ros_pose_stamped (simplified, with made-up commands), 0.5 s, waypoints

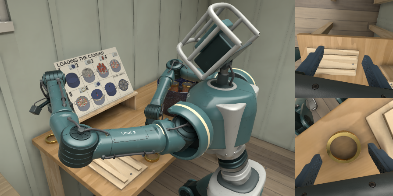R 286 60 47, 0 0 -100, 34 94 0, 90. L 440 398 261, 0 0 -100, 99 -17 0, 74. Base. Camera -247 755 765, 56 -69 -45, -77 -64 1
right_pose: {position: {x: 0.2863, y: 0.0599, z: 0.0469}, orientation: {x: 0.173, y: 0.985, z: -0.001, w: 0.000}}
right_gripper: {position: 0.0896}
left_pose: {position: {x: 0.4396, y: 0.3982, z: 0.2607}, orientation: {x: 0.765, y: 0.644, z: 0.001, w: 0.000}}
left_gripper: {position: 0.0741}
base: {forward: 0.0000, left: 0.0000, turn_left: 0.000}

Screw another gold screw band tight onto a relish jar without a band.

right_pose: {position: {x: 0.2861, y: 0.0602, z: 0.0144}, orientation: {x: 0.173, y: 0.985, z: -0.001, w: 0.001}}
left_pose: {position: {x: 0.4396, y: 0.3983, z: 0.2605}, orientation: {x: 0.765, y: 0.644, z: 0.001, w: 0.000}}
base: {forward: 0.0000, left: -0.0001, turn_left: 0.000}
